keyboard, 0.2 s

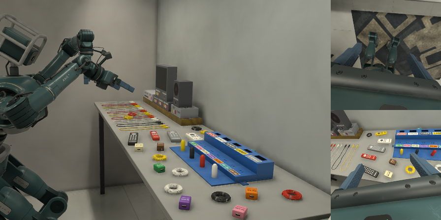R -169 176 1355, 72 48 50, 59 -4 -81, 110. L -374 171 1574, 0 100 0, 15 0 -99, 110. Base. Camera 463, 0 19 98, 100 -2 0

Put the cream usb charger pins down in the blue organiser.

R> a15 f36 s5 k3 e5 j13
